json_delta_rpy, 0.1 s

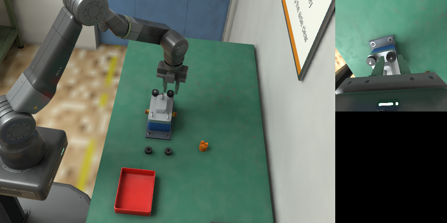R 525 354 115, 0 0 -100, 99 -10 0, 34. Base. Camera 591 -696 1175, -4 66 -75, 99 14 6

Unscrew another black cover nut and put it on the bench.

{"arm": {"position": {"x": -0.5, "y": 0.6, "z": 0.1}, "rotation": {"roll": 0.0, "pitch": 0.0, "yaw": -11.9}}}
